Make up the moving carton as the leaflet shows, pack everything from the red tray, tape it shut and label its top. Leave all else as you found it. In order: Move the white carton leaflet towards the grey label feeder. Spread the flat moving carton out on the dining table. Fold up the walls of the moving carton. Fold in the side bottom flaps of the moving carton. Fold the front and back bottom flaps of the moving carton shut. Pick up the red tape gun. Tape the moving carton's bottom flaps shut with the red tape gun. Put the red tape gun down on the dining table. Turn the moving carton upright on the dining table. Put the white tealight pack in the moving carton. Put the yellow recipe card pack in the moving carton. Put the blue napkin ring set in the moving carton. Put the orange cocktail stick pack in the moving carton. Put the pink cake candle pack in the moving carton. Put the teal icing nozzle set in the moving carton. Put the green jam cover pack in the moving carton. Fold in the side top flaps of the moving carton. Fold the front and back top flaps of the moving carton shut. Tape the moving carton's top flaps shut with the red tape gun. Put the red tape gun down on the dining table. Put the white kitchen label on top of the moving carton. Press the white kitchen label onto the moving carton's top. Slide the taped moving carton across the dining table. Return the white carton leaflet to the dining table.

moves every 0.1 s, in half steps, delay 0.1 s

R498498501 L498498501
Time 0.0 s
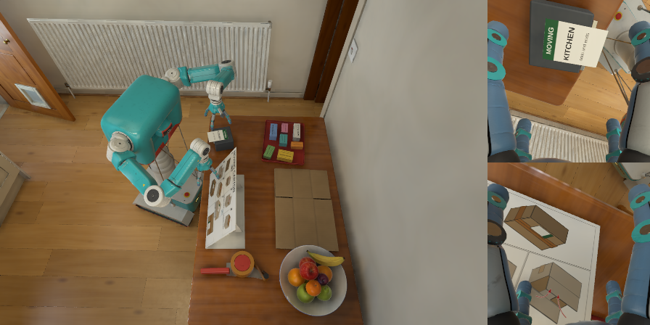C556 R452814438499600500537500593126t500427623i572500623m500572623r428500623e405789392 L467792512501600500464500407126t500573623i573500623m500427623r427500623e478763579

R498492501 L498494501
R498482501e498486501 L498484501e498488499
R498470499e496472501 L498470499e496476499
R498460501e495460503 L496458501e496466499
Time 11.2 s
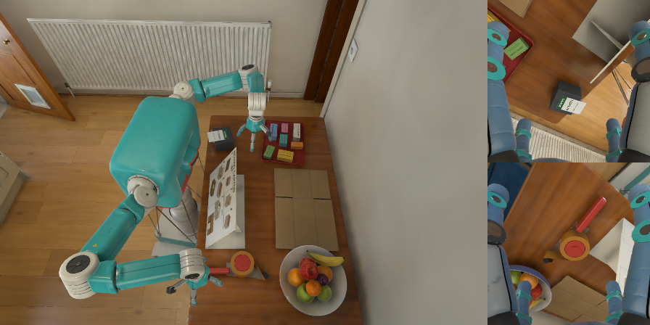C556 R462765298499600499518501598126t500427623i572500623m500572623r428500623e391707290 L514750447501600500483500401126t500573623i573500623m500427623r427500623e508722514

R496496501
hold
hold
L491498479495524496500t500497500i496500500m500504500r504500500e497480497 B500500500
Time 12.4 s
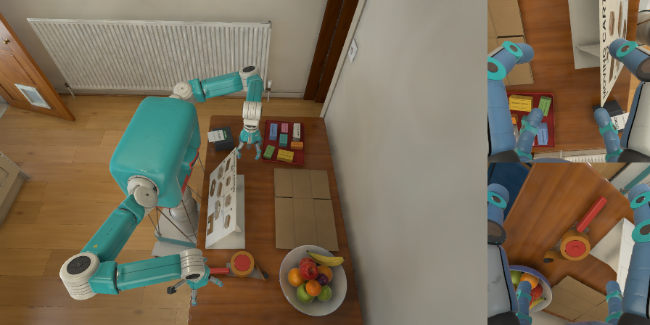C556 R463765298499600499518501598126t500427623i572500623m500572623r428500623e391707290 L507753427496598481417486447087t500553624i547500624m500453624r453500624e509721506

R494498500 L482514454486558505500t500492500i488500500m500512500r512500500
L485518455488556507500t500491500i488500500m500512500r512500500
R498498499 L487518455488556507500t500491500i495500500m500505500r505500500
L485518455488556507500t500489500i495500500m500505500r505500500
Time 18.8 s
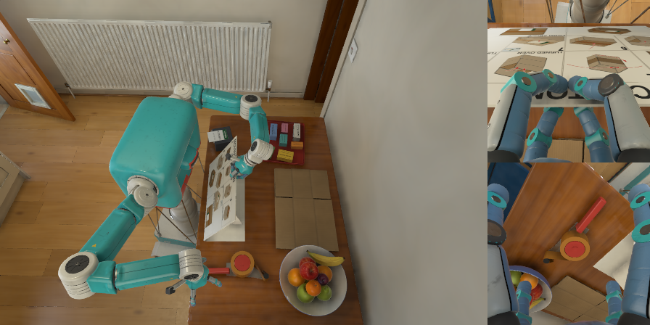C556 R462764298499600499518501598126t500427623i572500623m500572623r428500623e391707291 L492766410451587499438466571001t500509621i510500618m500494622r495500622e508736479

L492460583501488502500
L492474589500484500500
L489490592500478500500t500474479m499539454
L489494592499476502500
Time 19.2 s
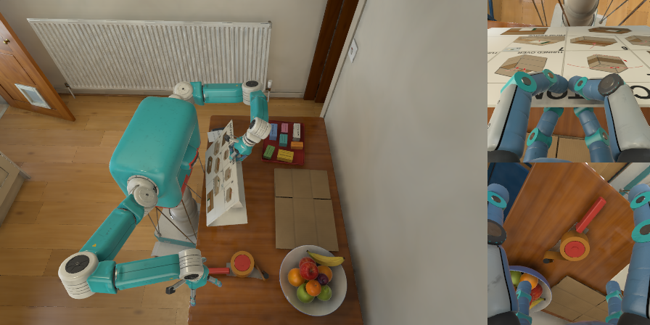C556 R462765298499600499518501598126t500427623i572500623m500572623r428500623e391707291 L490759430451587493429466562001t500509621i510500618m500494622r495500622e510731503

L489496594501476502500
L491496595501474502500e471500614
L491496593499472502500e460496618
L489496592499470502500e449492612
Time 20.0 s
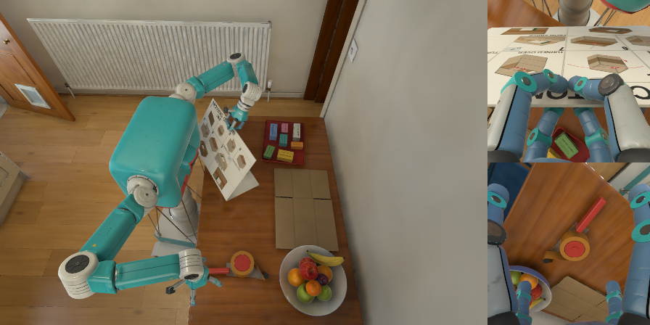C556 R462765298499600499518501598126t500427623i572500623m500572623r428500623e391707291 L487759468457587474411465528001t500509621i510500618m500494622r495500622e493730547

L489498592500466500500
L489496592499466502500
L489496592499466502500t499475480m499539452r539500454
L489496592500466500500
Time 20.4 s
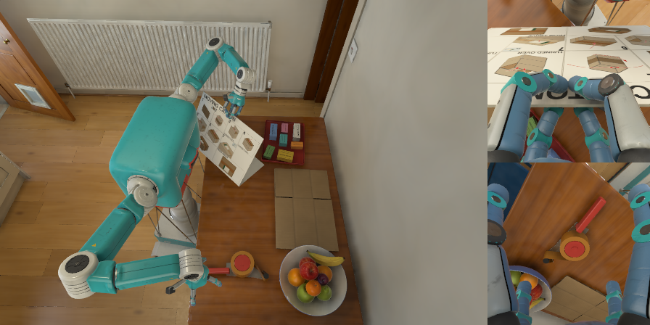C556 R462765298499600499518501598126t500427623i572500623m500572623r428500623e391707290 L484759491467586463406465502001t500509621i510500618m500494622r495500622e459718569

L491496593500466500500e358410505
L491496593499466502500
L491496593499468502500
L491498593500468500500t499475481i472500476m499539452
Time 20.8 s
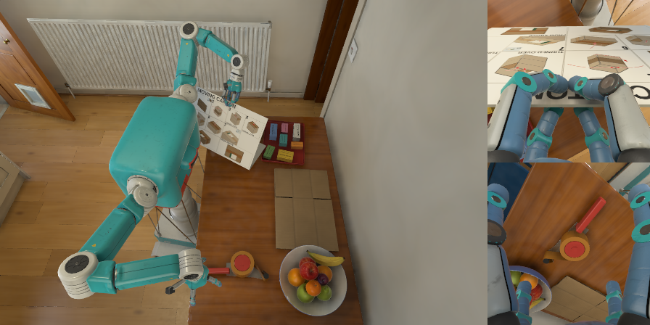C556 R462765298499600499518501598126t500427623i572500623m500572623r428500623e391707290 L483759509476586456409464481001t500509621i510500618m500494622r495500622e437704569

L491496593500470500500t499475481m499539452
L489496592500470500500t499475481m499539451
L489498592500472500500t499475481m499539451
L491498593502474501500t499475481m499539451e464504494
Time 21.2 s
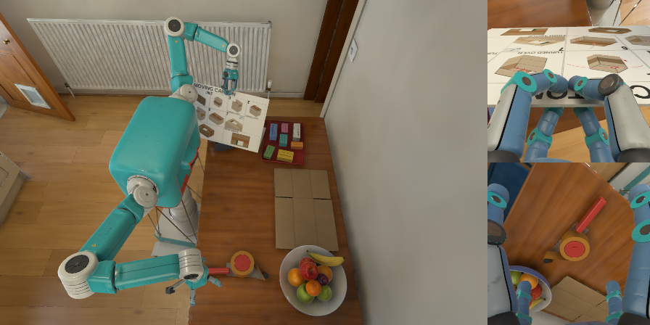C556 R462765298499600499518501598126t500427623i572500623m500572623r428500623e391707291 L480759532488586451416465458001t500509621i510500618m500494622r495500622e417694562

L492496591501476502500t499475481m499539451r539500453e473512501
L491498593499478502500t499475481m499539451
L491500593500480500500t499476481m499539450
L490506589500484500500t499476481m499539450
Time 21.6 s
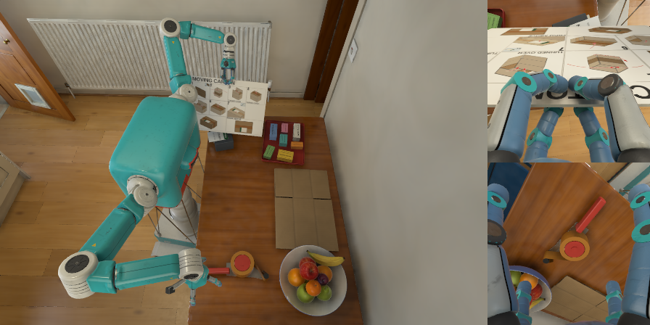C556 R462765298499600499518501598126t500427623i572500623m500572623r428500623e391707291 L479759552496587450425465444001t500509621i510500618m500494622r495500622e413696562

L491522585500490500500t499476481m498539450
L494538577500496500500t499476481m498539450
L496558561500498500500t499476481m498539450
R500498500 L497572541t499476482m498539450
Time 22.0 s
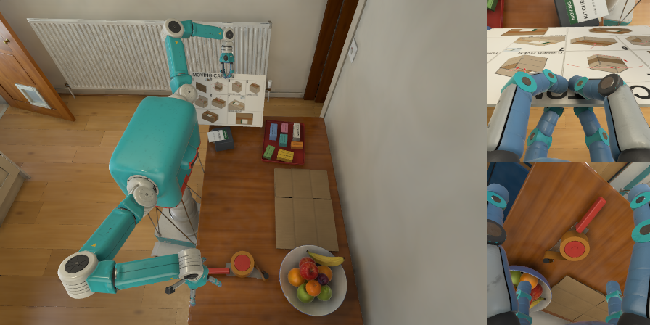C556 R462764298499600499518501598126t500427623i572500623m500572623r428500623e391707291 L477768569499587450428465440001t500509621i510500618m500494622r495500622e417699564

L497568520t499476482i472500477m498539450
L498556508t499476482m498539450
L499540502t499476482m498539450
L498528499t499476482m498539449
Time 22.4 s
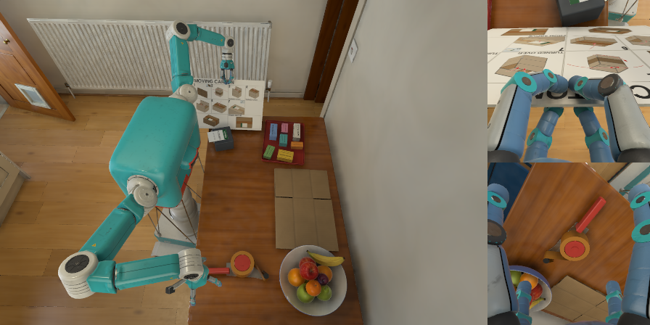C556 R462764298499600499518501598126t500427623i572500623m500572623r428500623e391707291 L477781572498587450428465440001t500509621i510500618m500494622r495500622e421701567

L498524499t499476482m498539449
L501522498t499476482m498539449
L501510498t499476482m498539449
Lt499476482m498539449r539500452
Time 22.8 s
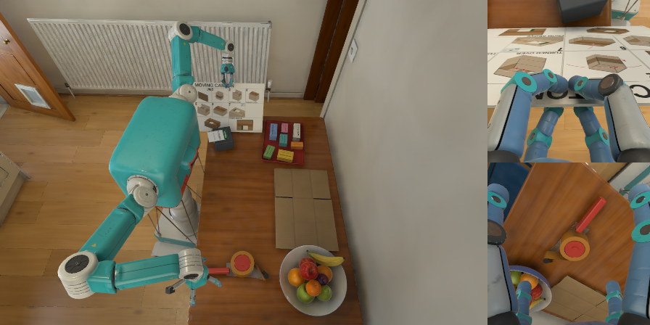C556 R462764298499600499518501598126t500427623i572500623m500572623r428500623e391707291 L477787572499587450428465440001t500509621i510500618m500494622r495500622e423703568

Lt499476482m498539448
Lt499476482m498539448
L500498500t499476482m498539448
L500502500t499476482i473500478m498539448
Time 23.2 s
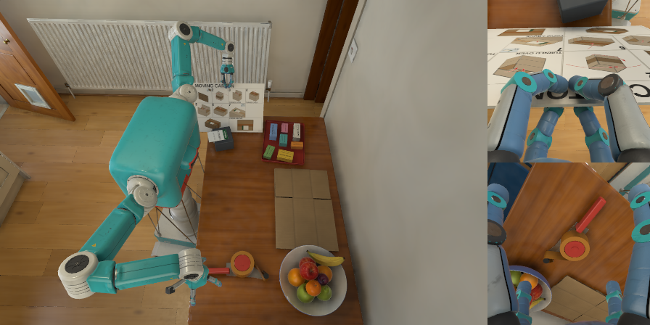C556 R462764298499600499518501598126t500427623i572500623m500572623r428500623e391707290 L477787572499587450428465440001t500509621i510500618m500494622r495500622e423703568

L500496500t499476482m498539448
Lt499476482m498539448
Lt499476482m498539448
Lt499476483m498539448
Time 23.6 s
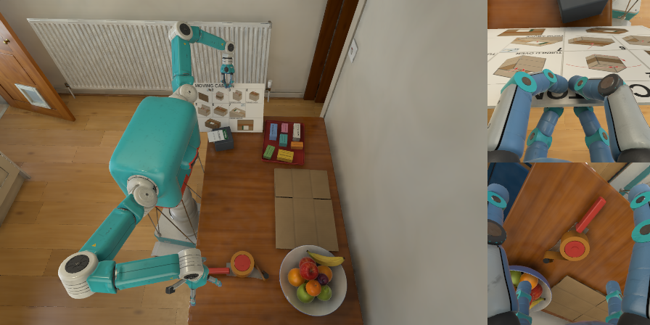C556 R462764298499600499518501598126t500427623i572500623m500572623r428500623e391707290 L477787572499587450428465440001t500509621i510500618m500494622r495500622e423703568

Lt499476483m498539448
Lt499476482m498539447
Lt499477483i474500480m499539452r538500455
L499498502t499488493i486500492m498525480r523500482
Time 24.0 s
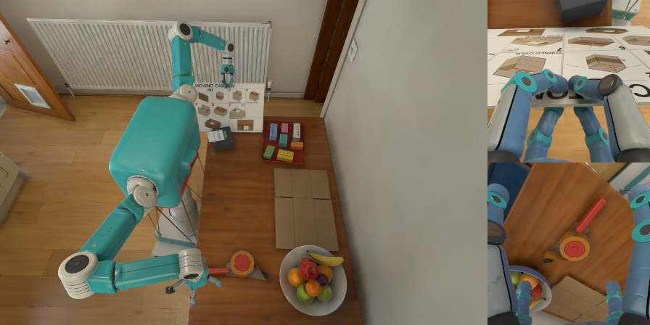C556 R462764298499600499518501598126t500427623i572500623m500572623r428500623e391707290 L477787572499587450428465440001t500509622i510500618m500494622r495500622e423703568

Lt500501500i500500501m500500501r500500501
Lt500502500i502500500m500498500r499500500
Lt500502500i503500500m500498500r498500500
Lt500503500i504500500m500497499r497500499
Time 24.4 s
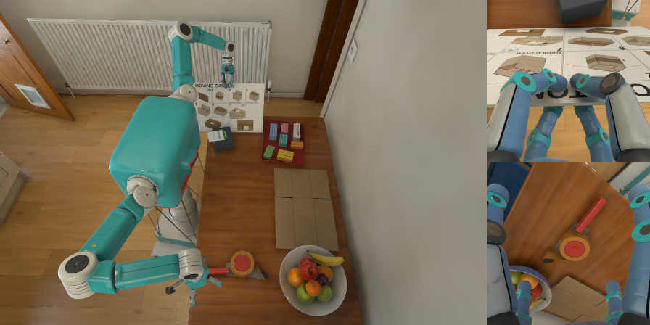C556 R462765298499600499518501598126t500427623i572500623m500572623r428500623e391707291 L477786572499587450428465440007t500512622i512500619m500491623r492500624e424703568

Lt500509500i511500502m500487499r486500499
L498498499t500513500i516500503m500484499r482500499
Lt500509500i512500503m500487500r486500500
Li505500502m500493501r493500501
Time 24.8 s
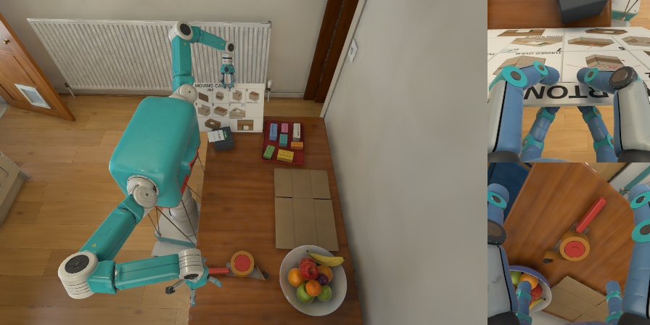C556 R462764298499600499518501598126t500427623i572500623m500572623r428500623e391707291 L477787572499587450428465441029t500522622i524500621m500480622r480500622e424703568

Lt500500501i499500502m500498501r499500501
Li497500501
hold
hold
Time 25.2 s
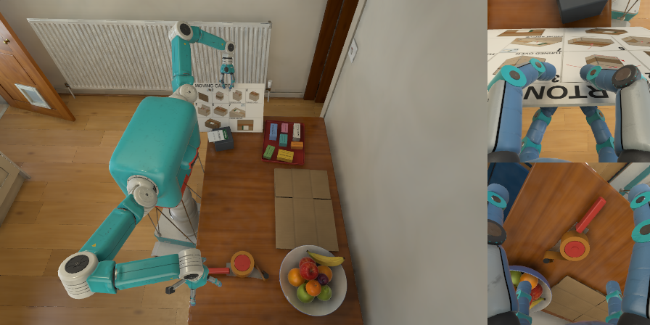C556 R462764298499600499518501598126t500427623i572500623m500572623r428500623e391707291 L477787572499587450428465441034t500523623i524500623m500476623r476500623e424703568

hold
hold
hold
L500500500
hold
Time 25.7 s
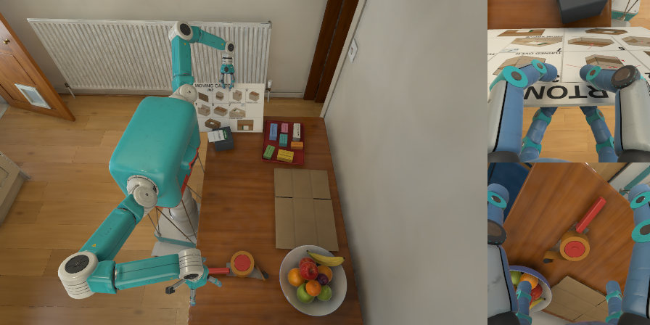C556 R462764298499600499518501598126t500427623i572500623m500572623r428500623e391707291 L477787572499587450428465441034t500523623i524500623m500476623r477500623e424703568

hold
R500490500t500501500i499500500m500499500r501500500 L499492504
R500454500t500509500i491500500m500491500r509500500 L501458521t500505500i505500500m500495500r495500500
R502420507t500512500i488500500m500488500r512500500 L503424534
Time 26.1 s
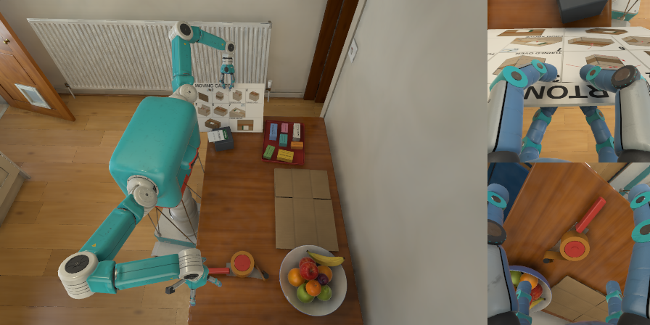C556 R462763298499600499518501598126t500428623i571500623m500571623r429500623e391707291 L477785572498587450428464441034t500523623i524500623m500476623r476500623e423703568

R515432529t500511499i489500499m500489499r511500499 L510420515
R533468553t500508499i490500499m500490499r510500499 L524440482
R546508566502502501500t500506500i489500500m500489500r511500500 L538480446
R549534571502508499500t500505500i488500500m500488500r512500500 L546516423
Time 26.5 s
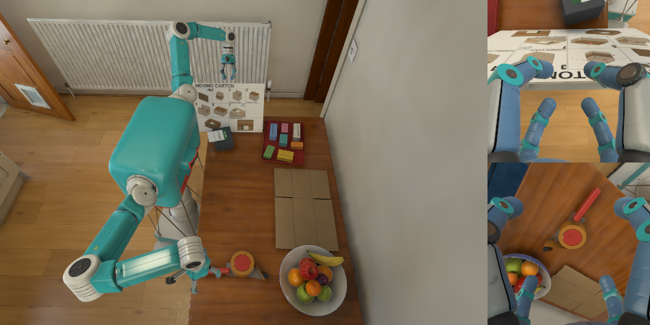C556 R467752306500600499518501598100t500443623i556500623m500556623r444500623e401712287 L481771573499587450428465440043t500528623i528500623m500472623r472500623e422701567

R545546572507520496500t500505500i488500500m500488500r512500500 L548534414503504497500
R543550570512534493500t500506500i488500500m500488500r512500500 L546538413506506493500
R542550567517542492500t500508500i495500500m500495500r505500500 L545536413507506489500
R544550568517546490500t500509500i495500500m500495500r505500500 L546536413508508488500
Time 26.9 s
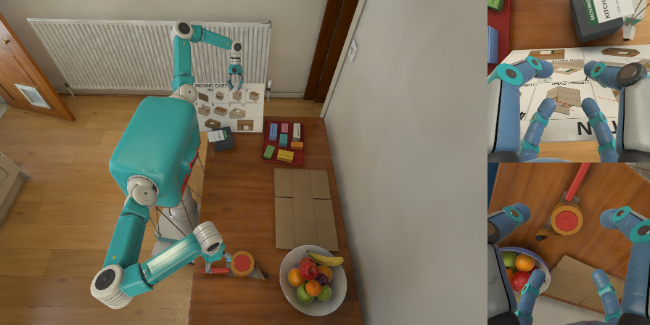C556 R477763322503600505536494593080t500449623i543500623m500542623r457500623e414721284 L491779554500588453425469442044t500528623i529500623m500471623r472500623e427703568

R542550567518548488500t500509500 L546538413509508490500
R542548567518548488500t500499500i497500500 L546538413509508490500
R542548567517548490500t500508499i484500497m500484497r516500497 L546538413509508488500
R542550567519548491500t500504500i499500500m500499500r501500500 L546536415509508488500
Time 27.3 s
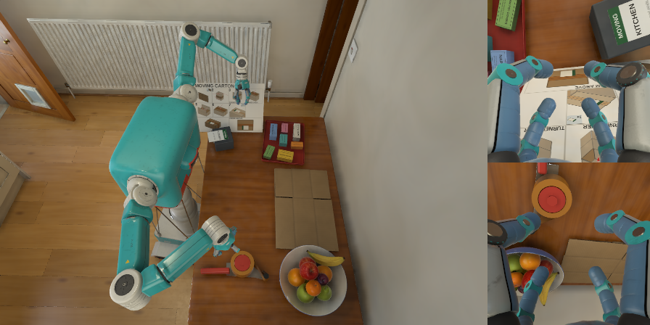C556 R487774337515598514565479573069t500456623i539500623m500539623r461500623e425729285 L502788535504591459419479445044t500528623i529500623m500471623r472500623e438708570

R542550567519548491500t500509499i491500498m500490498r510500498e547540509 L546536415509508490500
R542550567517548490500t500500501i507500501m500507501r494500501 L546536415509508490500
R543548570518548488500 L546538413509510488500
R541548569518548488500m500507501r493500501 L546538413509510488500
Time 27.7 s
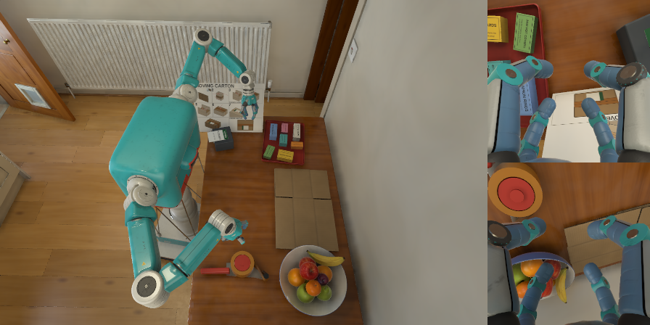C556 R496784350526595519583468546055t500464623i532500622m500532622r468500622e433736287 L512795518509593464415488449044t500528623i529500623m500471623r472500623e450716571

R540550567517548490500t500499500 L546536413509508488500e590554475
R542550567517548490500i501500500 L546536415509508488500
R541550569517548490500 L546536415509508488500
R541548569517548490500 L546538415509508490500
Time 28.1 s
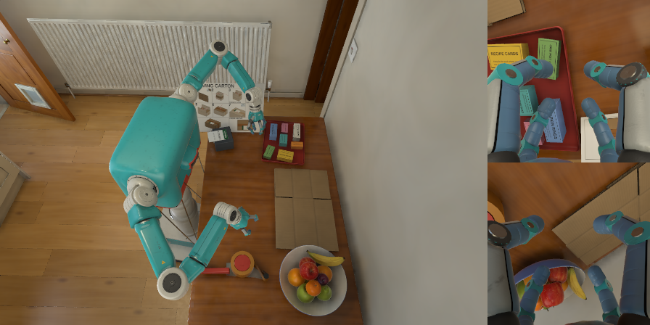C556 R506796365540590519590458510064t500461623i539500623m500538623r462500623e446751294 L522804499514594470411499455044t500528623i529500623m500471623r472500623e470729566

R541548569517548490500 L546538415509508490500
R542548567517548490500 L546536415508508488500
R540550567517548490500 L544536415508508488500
R541550569518548488500 L545536413509508488500
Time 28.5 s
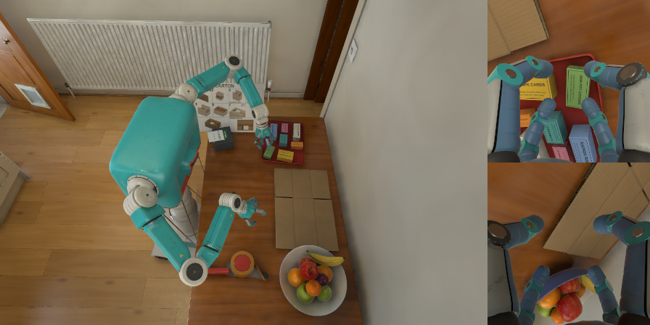C556 R516807380552585513584453473064t500461623i539500623m500539623r462500623e457768308 L533813480520595475409509460044t500528623i529500623m500471623r472500623e488741553

R541550569518548488500 L546536415509510488500
R541548569517546490500 L546536415509510490500
R542550567515542492500e517546596 L548538416509508490500
R547548563513536491500e516530593 L551538419506506491500
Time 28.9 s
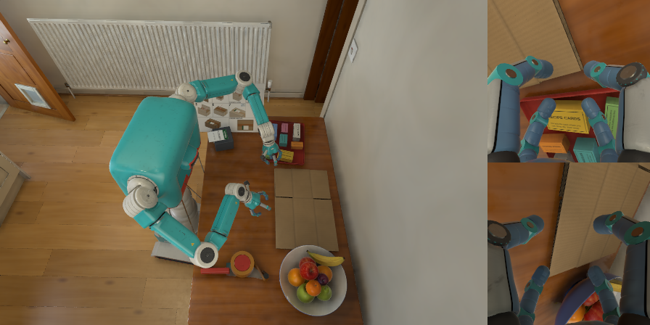C556 R526818395561579503564453439064t500461623i539500623m500539623r462500623e463783328 L544822461526595480407519468044t500528623i529500623m500471623r472500623e500751534

R561546550508522494500e517514581 L563536434
R567540535 L569532452
R545522516 L544518477
R515504504 L514502494
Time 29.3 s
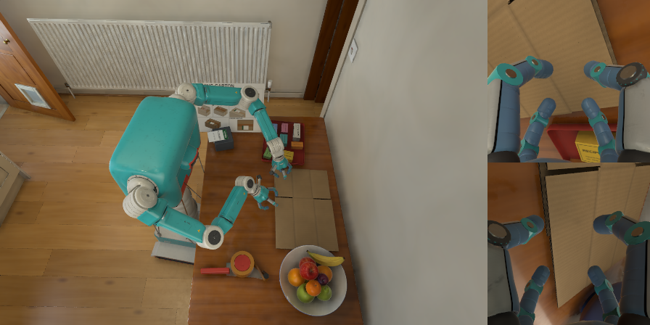C556 R540830406564577496550454426064t500461623i539500623m500539623r462500623e467787348 L559831446528594483407523471044t500528623i529500623m500471623r472500623e506758512

R500496500
L498496501501500498500
R501498498500500500500
hold
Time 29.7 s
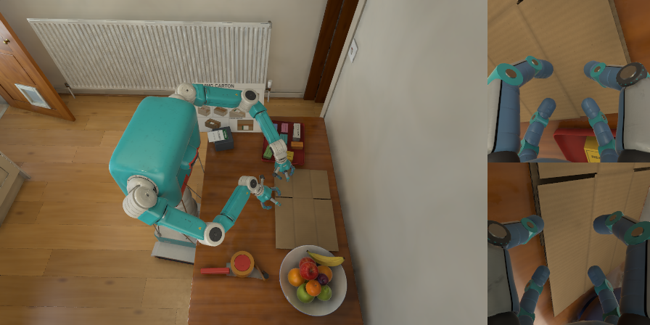C556 R541830406564577497550454427064t500461623i539500623m500539623r462500623e467787348 L560831446529594483407523471044t500528623i529500623m500471623r472500623e506758512

hold
hold
R498494501
hold
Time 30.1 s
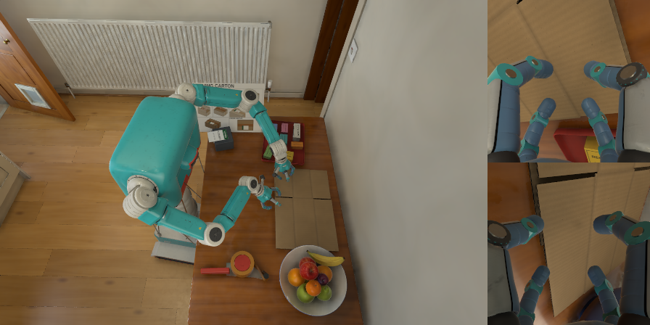C556 R541830406564577497550454427064t500461623i539500623m500539623r462500623e467787348 L560831446529594483407524471044t500528623i529500623m500471623r472500623e506758512

R498494501
hold
L498496499
hold
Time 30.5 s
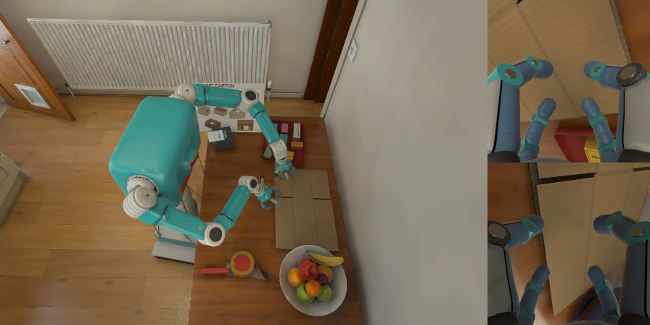C556 R541830406564577497550454427064t500461623i539500623m500539623r462500623e467786348 L560831446529594483407524471044t500528623i529500623m500471623r472500623e506758512

R499508502 L498508499
R504526507 L498528499
R506534510 L498540499
R505530505 L498538499
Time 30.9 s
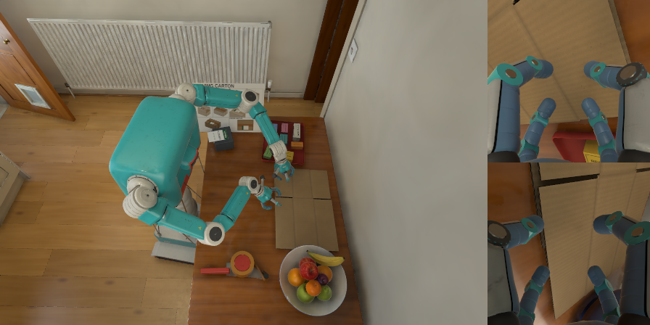C556 R541832407564577497550454427064t500461623i539500623m500539623r462500623e467787349 L560834446529594483407524471044t500528623i529500623m500471623r472500623e506760511

R501524502 L498530499
R498520501 L498522499
R498518499 L498518499
R500518500 L499522502
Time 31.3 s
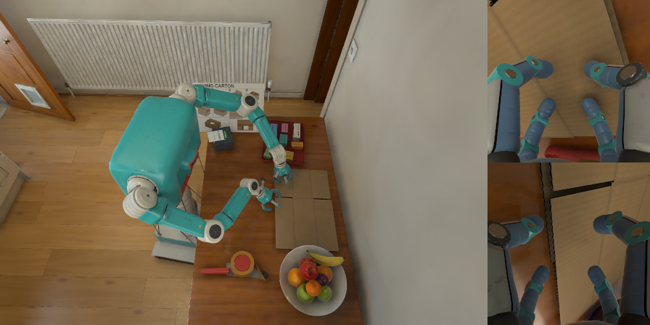C556 R542839408564577497550454427064t500461623i539500623m500539623r462500623e465790352 L560841446529594483407524471042t500527623i529500623m500471623r472500623e505764509

R500514500 L499526502t500502501r499500500
Lt500503501
Lr498500501
Lt500505502r497500502
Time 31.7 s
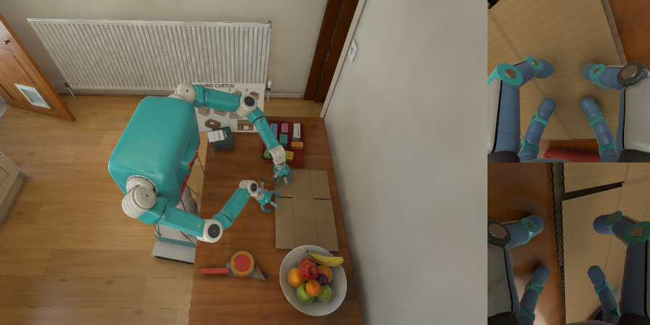C556 R542842408564576497550454427064t500461623i539500623m500539623r462500623e465790353 L559842446529594482407523472041t500526621i529500623m500471623r473500622e505764509

Lt500505503
hold
Lt500506503r496500502
R506502500 Lr496500503
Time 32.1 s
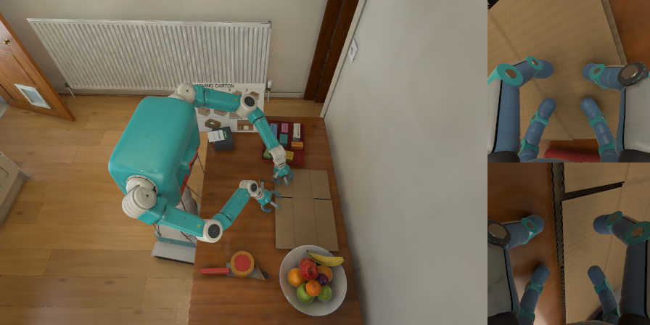C556 R542842408564576497550454427064t500461623i539500623m500539623r462500623e465790353 L559842446529594483407523472041t500526622i529500623m500471623r473500622e505764508

Lt500507504r495500503
Lt500508504
Lr494500503
Lt500509503
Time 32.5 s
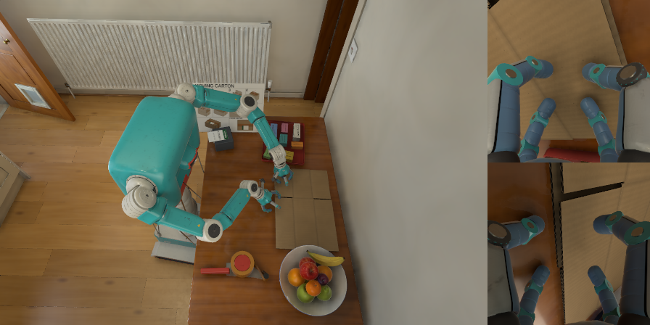C556 R542842408564576497550454427064t500462623i539500623m500539623r462500623e465790353 L559842446529594483407523472041t500526622i529500623m500471623r473500623e505764508

R504500499 Lr493500502
R513498499e510490503 L501524502t500510503
R521494499 L501520502
R525492499 Lt500511503r492500502
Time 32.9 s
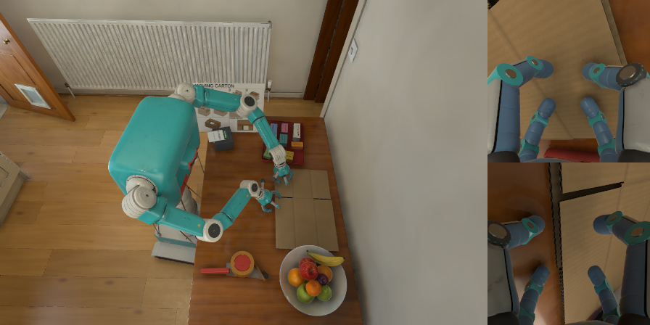C556 R543842408564576497550454427064t500461623i539500623m500539623r462500623e466789353 L559842446528594483407523472042t500526623i529500623m500471623r473500623e505764508

R523494500
R519496499500498500500 L499520502t500511503r492500502
R517496498500496500500 Lr492500502
R521494499500496500500 Lt500511503
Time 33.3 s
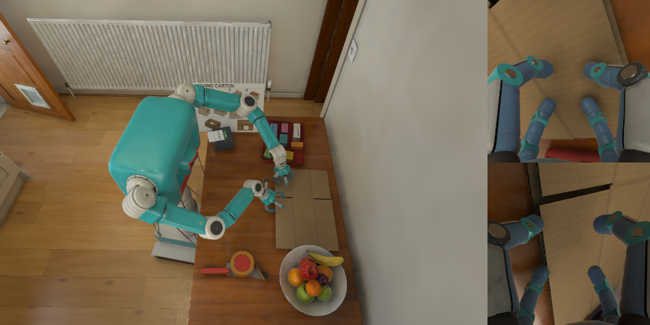C556 R547841407564577497551454427065t500460623i539500623m500539623r461500623e468787355 L560841446529594482407523472042t500527623i529500623m500471623r472500623e505764508

R523494498500494500500t500501500 Lt500512503r491500502
R521494499501494498500
R521494499501496498500t500502500r502500500 Lt500513504
R517494498501498498500 Lr492500503
